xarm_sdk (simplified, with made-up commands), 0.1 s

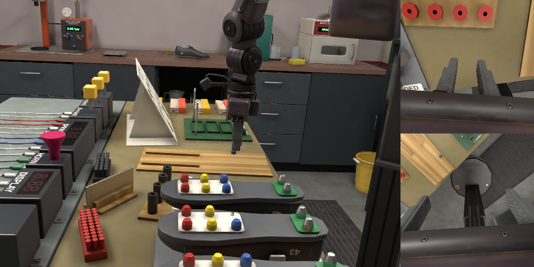R 376 23 589, 0 0 -100, 0 -100 0, 110. L 212 454 156, 0 0 -100, 42 -91 0, 27. Base. Camera -238 1269 487, 54 -78 -32, -81 -58 5
right.set_servo_cartesian([376.1, 23.2, 589.4, 180.0, -0.1, 0.0])
right.set_gripper_position(850)
left.set_servo_cartesian([212.2, 453.8, 156.4, -179.9, -0.1, 24.6])
left.set_gripper_position(211)
base.move(0.0, 0.0, 0.0)

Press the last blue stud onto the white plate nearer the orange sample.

right.set_servo_cartesian([376.3, 23.0, 589.2, 179.9, 0.0, 0.0])
left.set_servo_cartesian([238.5, 407.4, 141.7, -180.0, 0.0, 24.7])
base.move(0.0, 0.1, 0.0)
